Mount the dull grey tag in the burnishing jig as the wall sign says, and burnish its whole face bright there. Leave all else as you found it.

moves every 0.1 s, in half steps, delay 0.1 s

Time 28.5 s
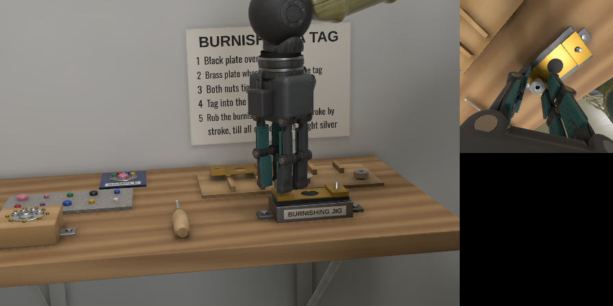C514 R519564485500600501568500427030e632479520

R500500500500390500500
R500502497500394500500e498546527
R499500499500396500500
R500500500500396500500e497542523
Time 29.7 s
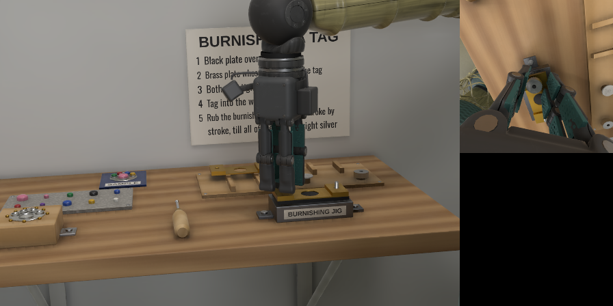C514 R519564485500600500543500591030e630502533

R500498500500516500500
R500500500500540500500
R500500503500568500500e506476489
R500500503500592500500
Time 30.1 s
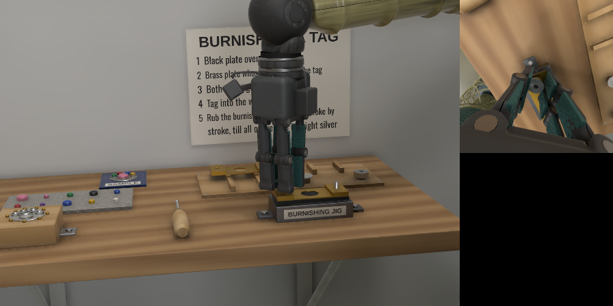C514 R519564484500600500560500580022e630500532

R500500503500602500500e504464482
R500500503500606500500
R500500503500608500500e503460477
R500500503501610499500
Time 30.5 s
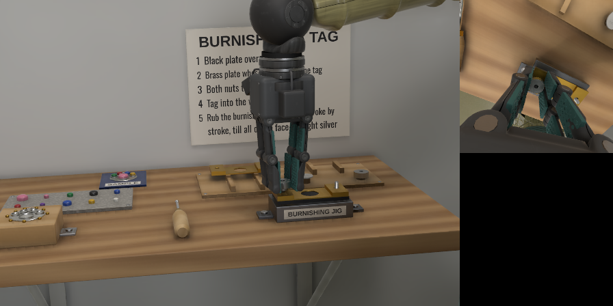C514 R519564484500600499599501517021e631493528

R500500503501612499500e500454472
R500500503501612499500
R499500504500610500500e497452469
R499500504500612500500
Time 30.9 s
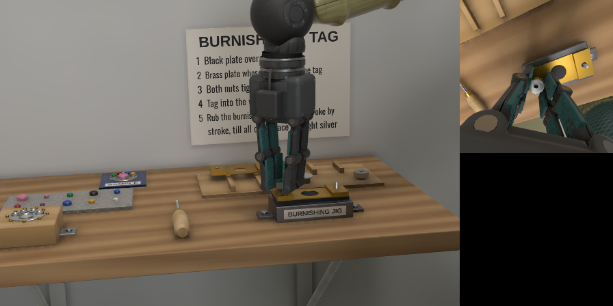C514 R519564484499600500579500439021e632483522

R499500504499612499500e496448462
R499500504499612499500e495450460
R499500504501612499500e493448456
R499500504501612499500
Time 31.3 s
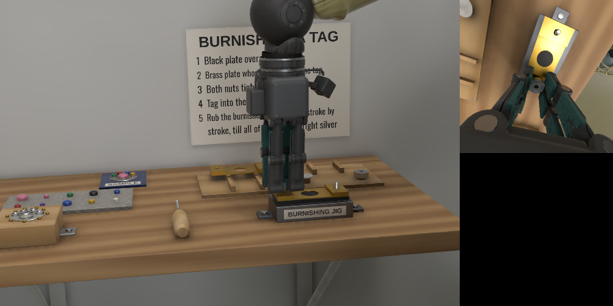C514 R519564484500600499508499400021e632472515

R499500504500612500500e491442445
R499500504500612500500
R499500504501612499500e482440436
R499500504501610499500
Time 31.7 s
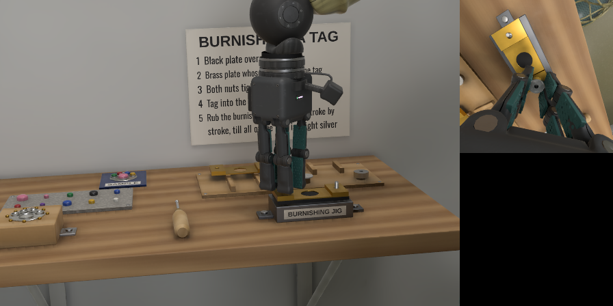C514 R519564484500600499432499427021e629460503

R499500504500612500500e477440425
R499500504501612499500e474440419
R500500503501612499500
R500500503501612499500e464444406
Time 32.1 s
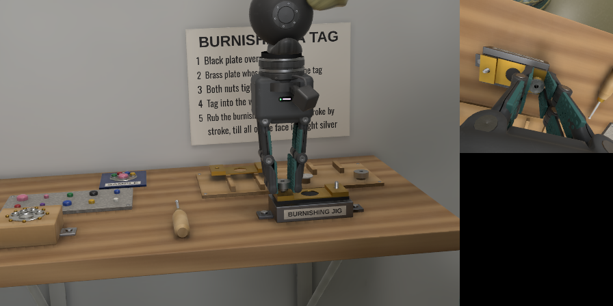C514 R519564484500600499400500501021e625448488

R500500503501612499500
R500500503501612499500e454454399
R499500504501586499500
R499500504501542499500
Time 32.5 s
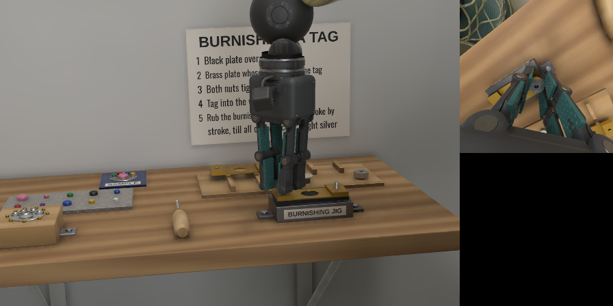C514 R519564484500600500432500573021e617437468

hold
hold
R500500500500500500500
hold
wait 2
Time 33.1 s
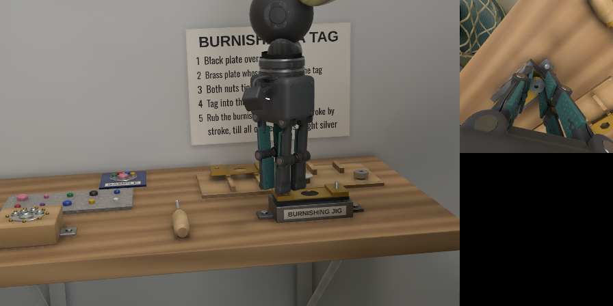C514 R519564484500600500440500580021e614435463

R499500501501476499510
R500500503501450499509
R500500503500424500500e533530571
R500500500500402500500
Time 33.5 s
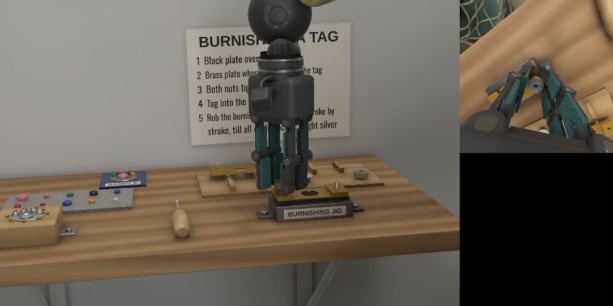C514 R519564485500600500422500562030e616436466

R500500500500392500500e540550595
R499500499500390500500
R500500500500390500500e530558588
R500500500500390500500
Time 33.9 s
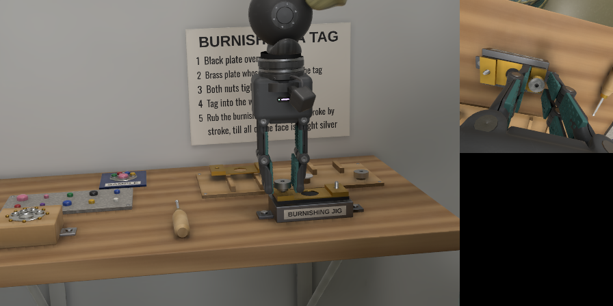C514 R519564485500600500401500486030e624446486

R500502500500392500500e522560577
R499500499500390500500
R499500499500390500500e515560564
R500500500500392500500
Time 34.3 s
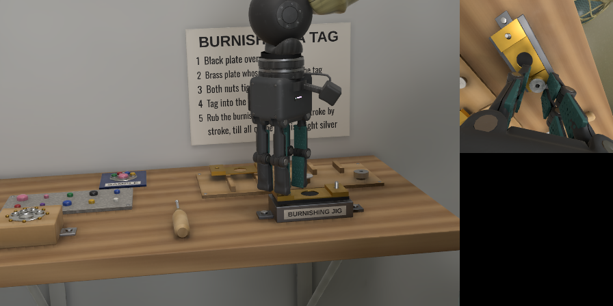C514 R519564485500600500444500417030e629459502

R500500500500392500500e511558554
R499500499500390500500
R500502500500390500500e504556547
R500500500500392500500
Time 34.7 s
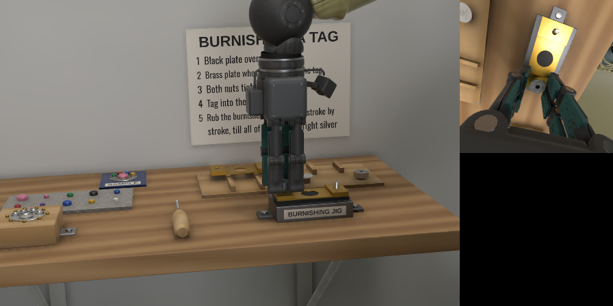C514 R519564485500600500524500403030e631472514

R500500500500392500500e501552538
R499500499501390501500
R499502499500390500500e500550531
R500500500501390499500
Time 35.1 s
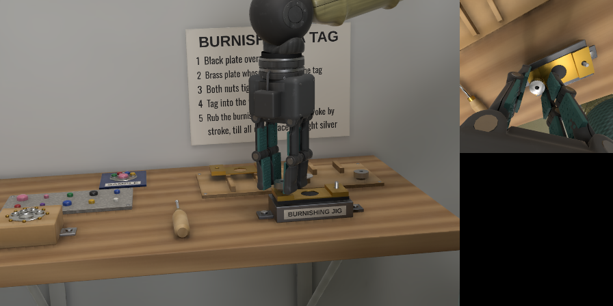C514 R519564485500600500588500452030e632483522

R500500500501394499500e498544527
R500500500500396500500
R500502500500396500500e496542524
R499500499500396500500
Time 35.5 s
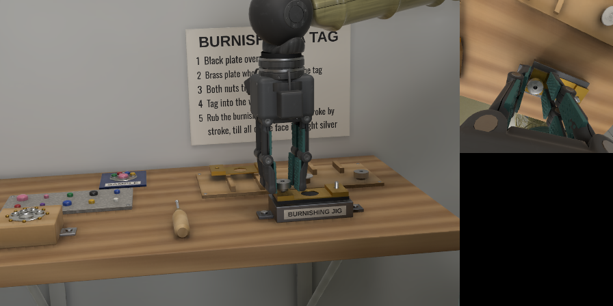C514 R519564485500600500595500531030e631492528

R499500499500396500500e496538518
R500500500500398500500e496540518
R500502500500428500500
R499500499500470500500
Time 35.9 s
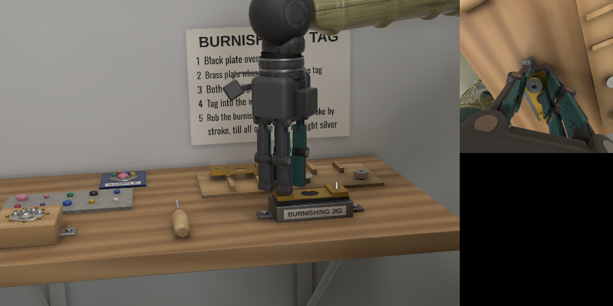C514 R519565485500600500549500587030e630501532

hold
hold
hold
hold
R500500500500522500470
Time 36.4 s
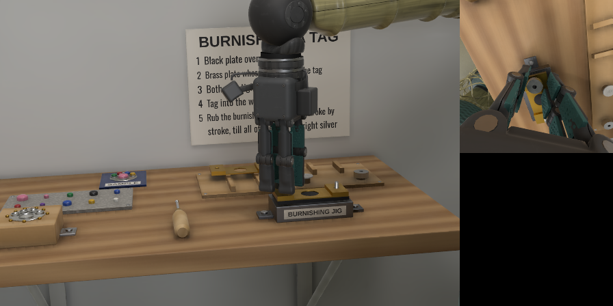C514 R519565485500600500543500590030e630502533

R500500500500550500500e503488494
R501498499500576500500
R500498503500594500500e506466483
R500498503500602500500
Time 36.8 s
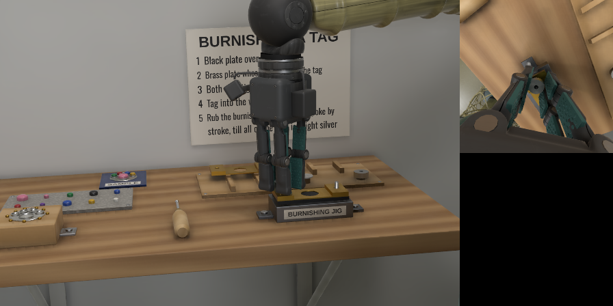C514 R519565484500600500570500571021e630499531

R500498503500604500500e504460479
R500498503500606500500
R500498503500606500500e502458476
R500498503501608499500
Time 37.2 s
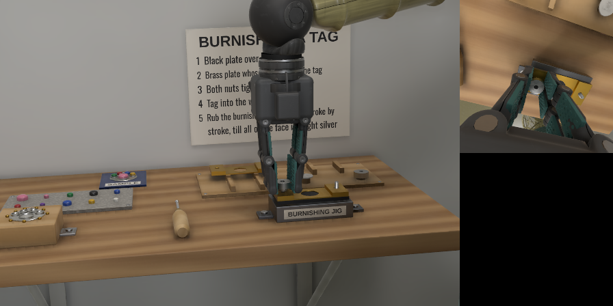C514 R519565485500600499600500501021e631490527

R499498501500610500500e500454472
R499498501500612500500
R499498501500610500500e499452465
R499498501501612499500
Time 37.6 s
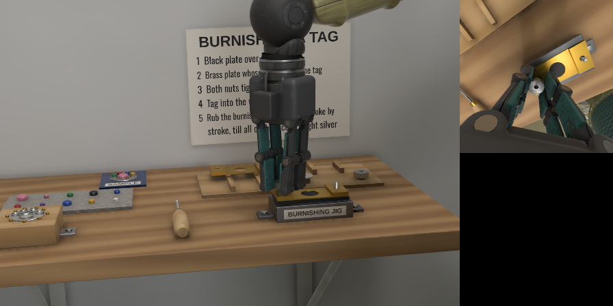C514 R519565485500600499569500428021e632480521

R497498503500610500500e496448459
R497498503500610500500e495448458
R497498503500612500500e492444452
R497498503500612500500e489442446
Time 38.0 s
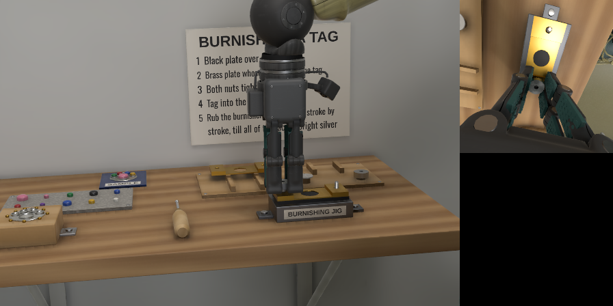C514 R519565484500600499494499400021e631470512

R497498503501610499500e488442442
R497498503501610499500
R497498503501612501500e484438429
R499498504503612500500
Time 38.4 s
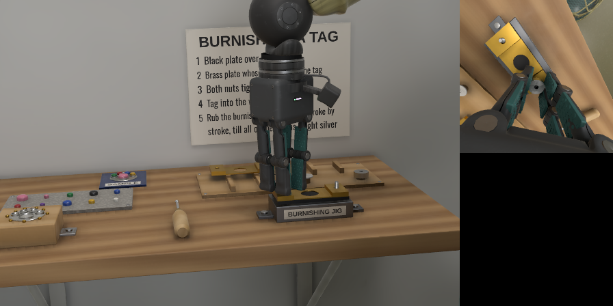C514 R519565484500600499422500437021e628457500

R499498504501610499500e474440419
R499498504501610499500
R499498504501612499500e466444408
R499498504501610499500
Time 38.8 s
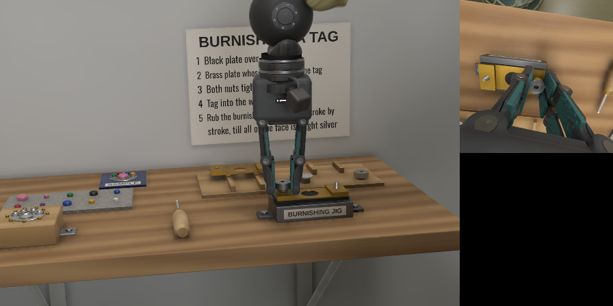C514 R519565484500600499401500516021e623445483

R499498504501608499500e459454401
R499496504503578500500
R499496504503534500500
hold
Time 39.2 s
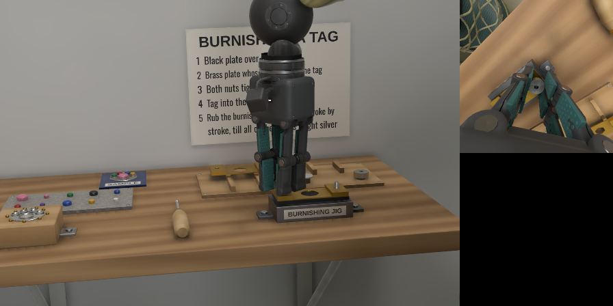C514 R519565484500600499437500578021e616436465

hold
R500500500500500500500
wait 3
R500498503501478499510
R500498503503450500509
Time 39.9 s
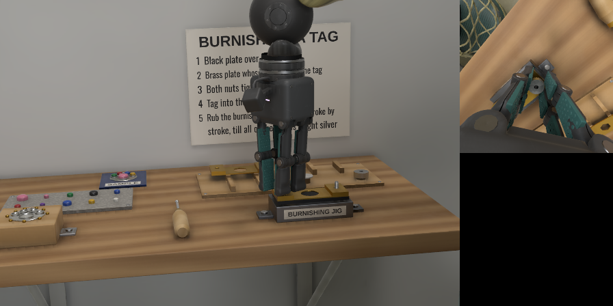C514 R519565484500600499440500580021e615436464

R500498503501422501500e533530568
R500500500500402500500e540544592
R500500500501392499500
R500500500501390499500e533554588
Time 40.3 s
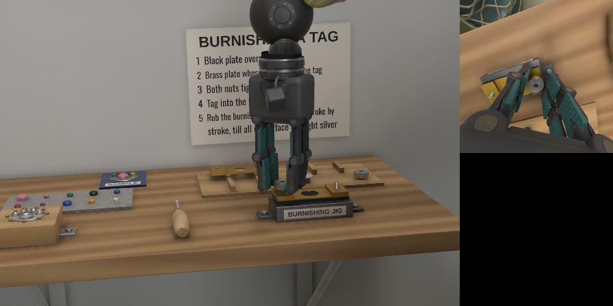C514 R519565485500600500407500537030e621442478

R499498499500390500500
R500500503500392500500e528560582
R500500500500392500500
R499500499500390500500e516560568
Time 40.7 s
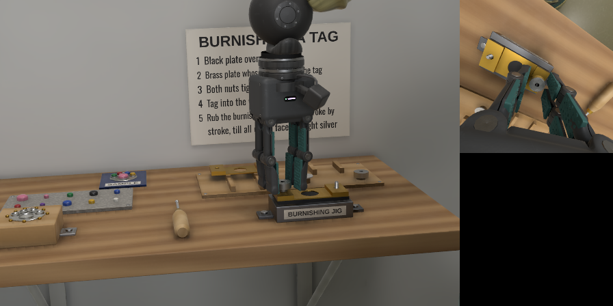C514 R519564485500600500410500456030e628454496

R499502499500392500500e512562564
R500502500500392500500
R501500499501390499500e508556551
R500498497501390499500
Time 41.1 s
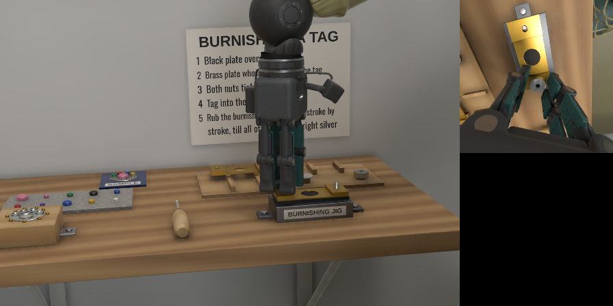C514 R519565485500600500472500404030e631467509

R500502500500392500500e504554544
R500502500500390500500
R500500500500390500500e501552538
R499500499500390500500
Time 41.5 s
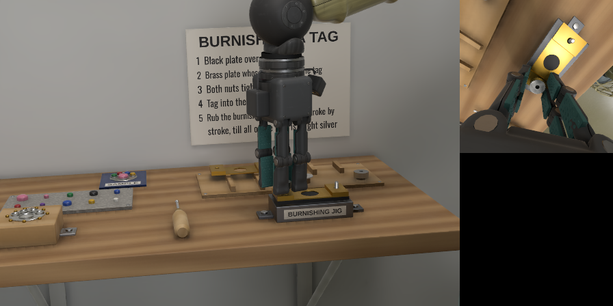C514 R519565485500600500552500415030e632478519

R500502500500390500500e498550533
R500500500501392499500
R500500500500394500500e497546525
R499500499500394500500
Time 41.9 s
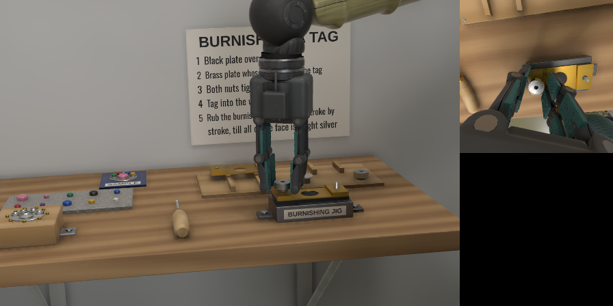C514 R519565485500600500598500481030e631488526

R500500500500396500500e496542521
R499500499500396500500
R500500500500396500500e494540520
R500500500501396501500
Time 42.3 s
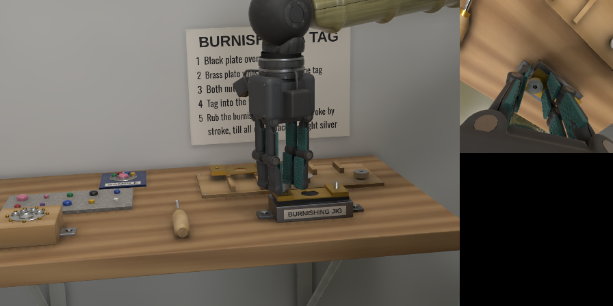C514 R519564485500600500582500557030e631497530

R500502500501426501500e496528513
R500500497501470499500
hold
R499500499500500500500
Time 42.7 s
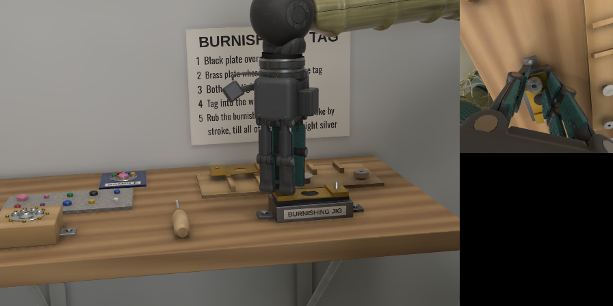C514 R519565485500600500542500591030e630503533

hold
R500500500500500500470
R500500500500516500500
R500498500500540500500
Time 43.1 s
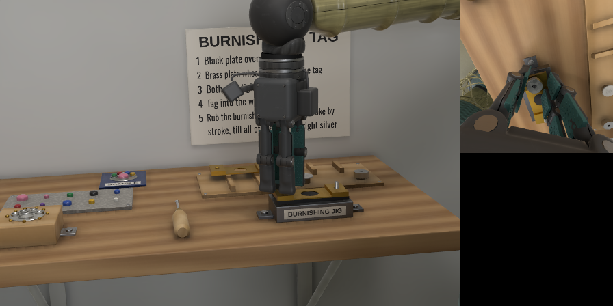C514 R519565485500600500542500591026e630503533

R501498504500568500500e504480490
R500498503500592500500
R500498503500602500500e507464482
R500498503500606500500
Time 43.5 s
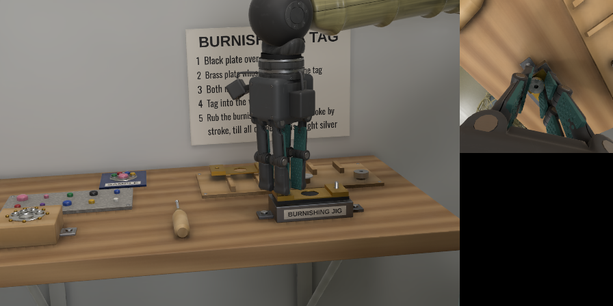C514 R519565484500600500579500562021e630498531

R500498503500608500500e504458479
R500498503500606500500
R500498503500606500500e503458475
R500498503500610500500
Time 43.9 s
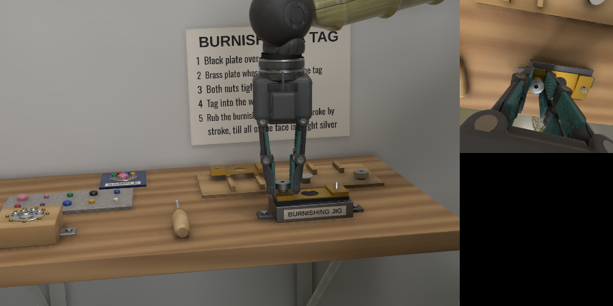C514 R519565484500600500599500487021e631490526

R500498503500612500500e500452469
R499498501500610500500
R497498503500612500500e498450463
R497498503500612500500
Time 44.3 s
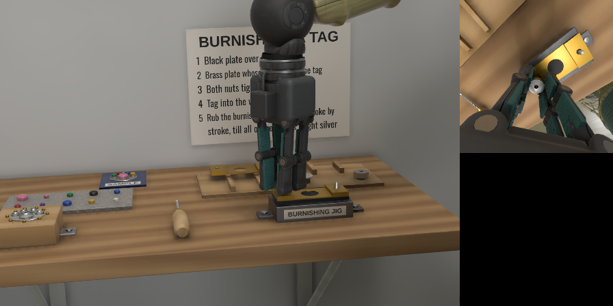C514 R519565484499600500559500419021e632479520

R497498503499612499500e495448458
R497498503499612499500
R499498504500612500500e493444450
R499498504500612500500
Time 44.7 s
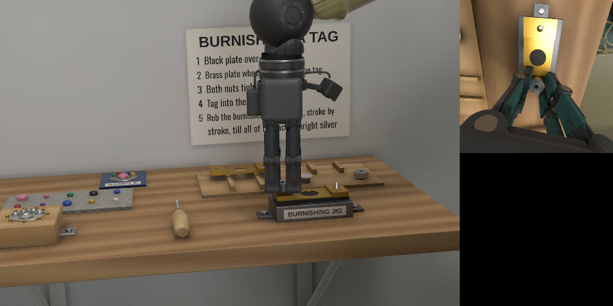C514 R519565484500600499480500402021e631468511

R499498504500612500500e488440439
R499498504501612499500e484440435
R499498504501612499500
R499498504501612499500e475438421
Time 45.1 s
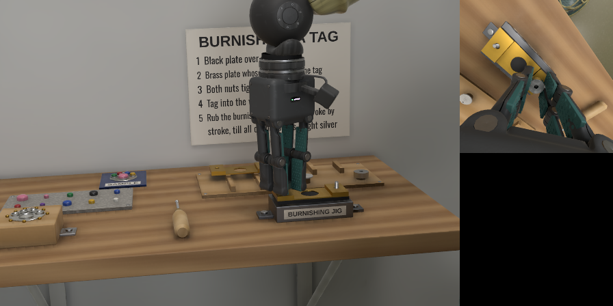C514 R519565484500600499414499449021e628456499

R499498504501612499500e471442416
R499498504501612499500e467444409
R499498504501612499500
R499498504501612499500e456450401
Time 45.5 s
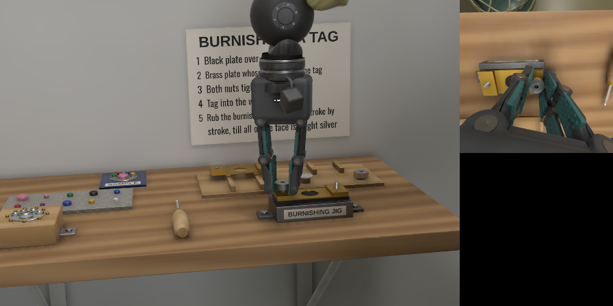C514 R519565484499600499404500529021e623444482

R499498504501592499500
R499498504501548499500
hold
hold
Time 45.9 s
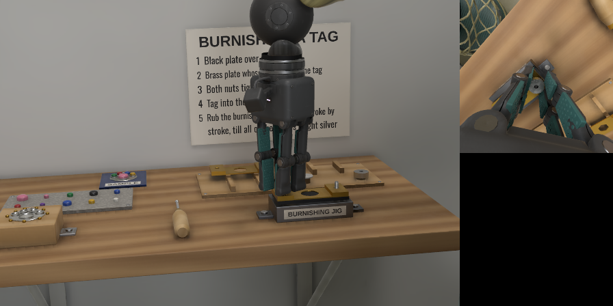C514 R519565484500600500439500579021e616436466

R500500500500500500500
hold
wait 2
R500498503501478499510
R500498503501450499509
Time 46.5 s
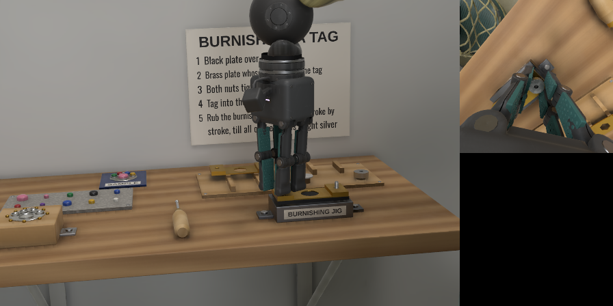C514 R519565484500600500438500578021e616436465

R500498503500422500500e533532571
R501496501500402500500e542544591
R500500503500392500500
R499500499500392500500e532554587
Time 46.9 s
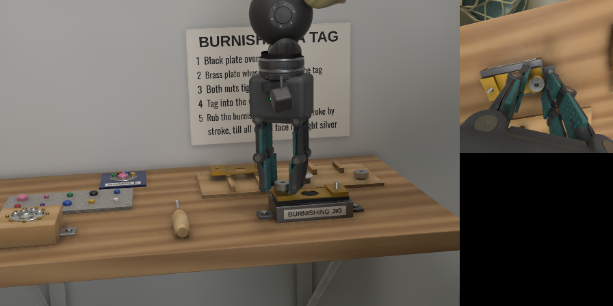C514 R519564485500600500404500527030e622443479

R499500499500392500500
R500500500500392500500e526560578
R500502500500392500500
R500502500500390500500e518560567
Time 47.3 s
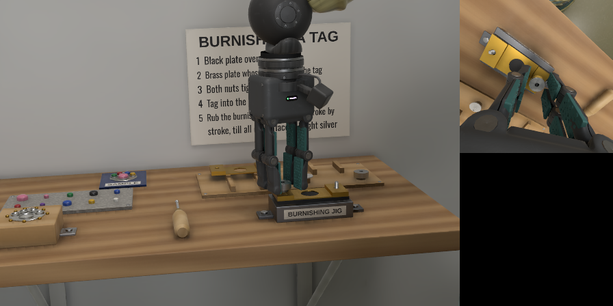C514 R519564485500600500415500447030e628455497

R499500499500390500500e514560562
R500500500500392500500e511558557
R500500500500392500500
R501500499500390500500e507554547
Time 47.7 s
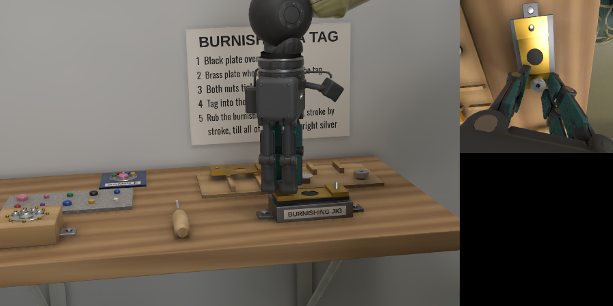C514 R519564485500600500482500402030e631468510

R500500497503390500500e502556545
R500502500501392501500
R500502500500392500500e501550535
R499500499501390499500
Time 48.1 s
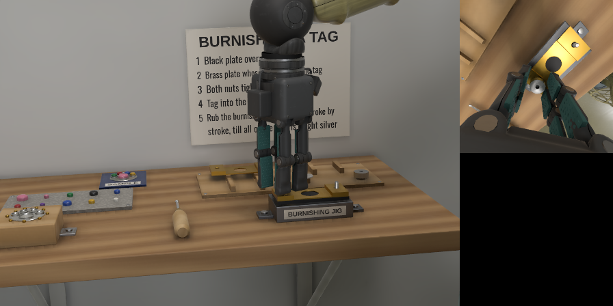C514 R519564485499600500560500420030e632479520

R499500499501390499500e495548530
R499500499500390500500
R501500501500392500500e498546527
R500500500500394500500
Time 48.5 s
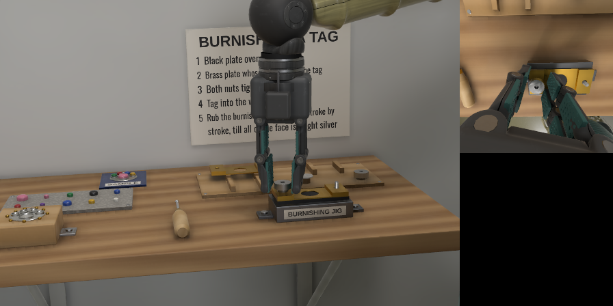C514 R519564485500600500600500491030e631489526

R499500499501396499500e496540521
R499500499501396499500
R500500500500396500500e496540518
R500500500500398500500
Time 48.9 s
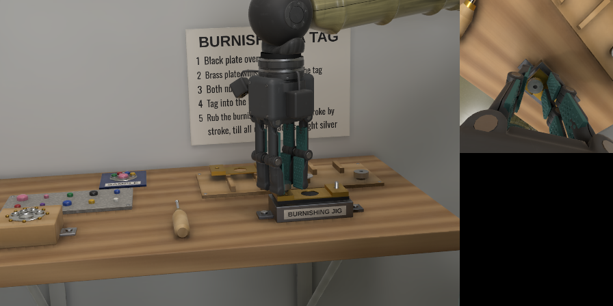C514 R519564485500600500576500565030e630498531

R500502500500428500500e496528513
R500500500500470500500
R499500499500494500500
hold
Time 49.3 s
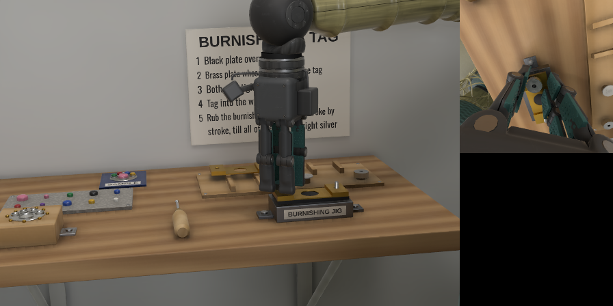C514 R519564485500600500542500591030e630504533

R499500499500500500470
R500500500500516500500
R500498500500540500500
R500498503500568500500e504478490
